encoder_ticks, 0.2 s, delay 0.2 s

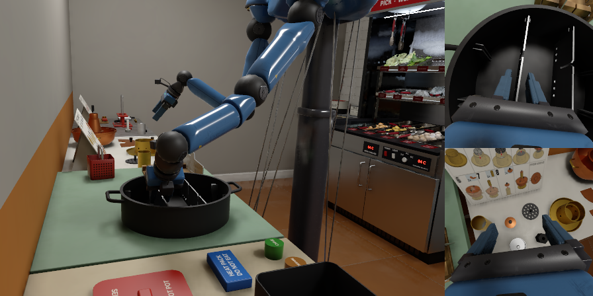R joints 20 1 121 0 -84 160, 523 -376 1006, 58 -21 -79, -6 -97 21, 94. L joints 33 42 31 34 -92 59, 570 381 860, 7 -62 -78, -99 -11 -1, 32. Torso joints 745. Base. Camera 656 1339 1210, -26 -94 -21, -97 26 4
2275,2061,3420,2048,1094,3865,94,2419,2524,2401,2435,1005,2717,32,745,0,0,2048

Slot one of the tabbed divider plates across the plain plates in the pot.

2276,2061,3420,2049,1094,3864,94,2406,2449,2631,2446,887,2815,32,745,0,0,2048
